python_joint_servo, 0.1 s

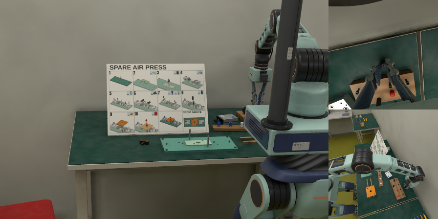R joints 8 70 -3 52 3 58 -15, 688 -111 38, 0 0 -100, 7 -100 0, 14. Torso joints 357. Base. Camera -1109 617 649, 93 -14 -33, -14 -99 3
arm.servo_j([0.148, 1.221, -0.045, 0.904, 0.048, 1.012, -0.254])
arm.gripper.move(0.014)
torso.move(0.357)
base.move(0.000, 0.000, 0.000)

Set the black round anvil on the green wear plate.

arm.servo_j([0.147, 1.124, -0.045, 0.989, 0.046, 1.025, -0.256])
arm.gripper.move(0.000)
